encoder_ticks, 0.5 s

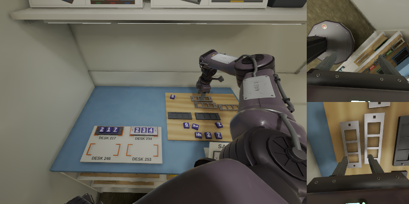R joints 95 65 -126 45 -67 20 20, 445 -666 61, 0 -6 -100, -81 58 -4, 55. L joints -33 9 -19 138 -39 -106 -27, 240 120 30, 7 10 -99, 99 7 7, 110. Torso joints 709. Base. Head -34 46. Camera 119 -49 641, 57 -39 -72, -57 -82 0
3132,2787,609,2562,1290,2274,2280,55,1674,2145,1828,3618,1602,843,1742,110,709,0,0,2048,1656,2572

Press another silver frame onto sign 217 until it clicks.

3065,2728,581,2405,1315,2375,2226,55,1673,2145,1828,3618,1602,843,1742,110,709,0,0,2048,1656,2572
